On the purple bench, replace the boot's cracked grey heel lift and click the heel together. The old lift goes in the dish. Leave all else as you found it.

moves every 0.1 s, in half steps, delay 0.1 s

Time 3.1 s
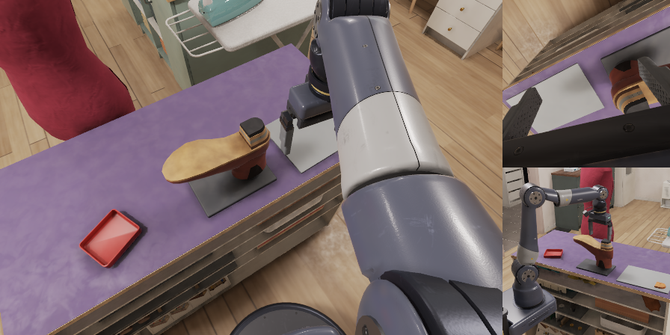C559 R525611327500600501407500464110e523544243

hold
B502495504
B508484513
B515470523
R506502505 B520460531
B522456535
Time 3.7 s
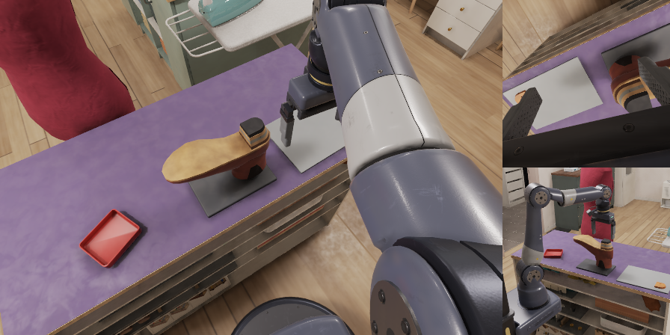C559 R526611333500600501409501459110e526544248

B521459533
B517468526
B509481515
hold
hold
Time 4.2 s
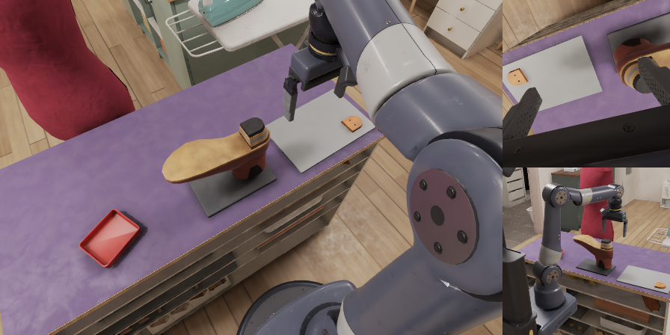C559 R527612348500600500413500451110e536544264

hold
hold
hold
hold
hold
R494502501500488500460
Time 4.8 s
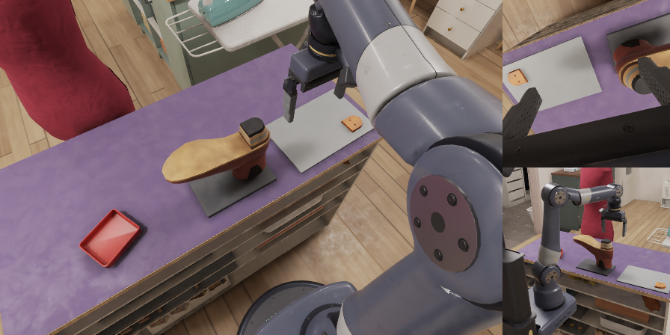C559 R527611347500600501413500451110e536544264

R485506504500474500460
R481510506500468500460
R479510506500464500460
R479508506500464500462
R479508508500464500500
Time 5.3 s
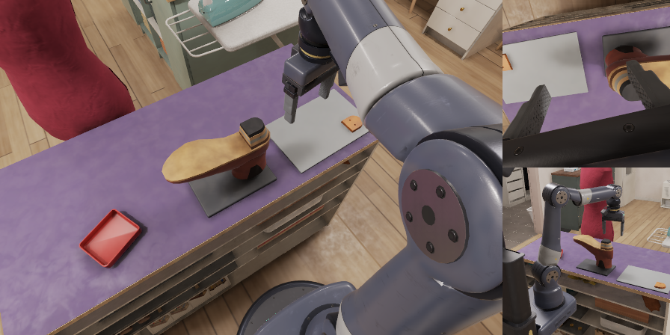C559 R523613348500600501426501433082e535544266

R479510508500464502500
R479510508500464502500
R479508506500464500500
R479508506500464500500
R479510506500464500500
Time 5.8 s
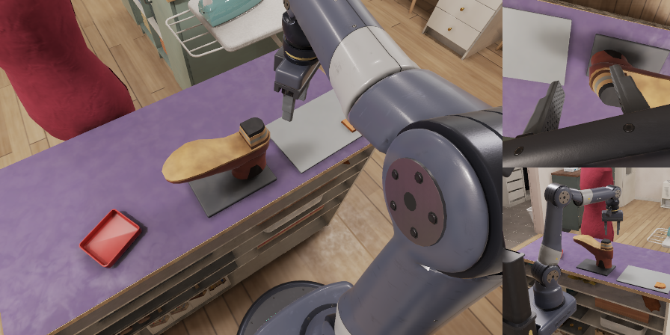C559 R517616350500600500453500412053e533545269

R479510508500464500500
R479508508500464500500
R479508506500464500500
R481510506500464502500
R481510506500464502500
